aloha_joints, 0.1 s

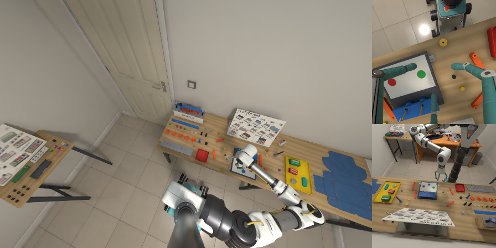R joints 63 57 -87 126 65 -83 20, 445 -221 916, 0 -1 -100, 64 76 0, 93, tips 0 -53 200, 46 27 199, -46 26 199. Torso joints 486. Base. Camera 35 22 1995, 44 24 -87, 47 -88 -1
[1.092, 1.002, -1.521, 2.194, 1.141, -1.442, 0.345, 0.53, 0.000, -0.053, 0.200, 0.046, 0.027, 0.199, -0.046, 0.026, 0.199, 0.486, 0.000, 0.000, 0.000]

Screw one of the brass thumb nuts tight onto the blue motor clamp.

[1.031, 0.988, -1.622, 2.313, 1.002, -1.413, 0.198, 0.54, 0.000, -0.053, 0.200, 0.046, 0.027, 0.199, -0.046, 0.026, 0.199, 0.487, 0.000, 0.000, 0.000]
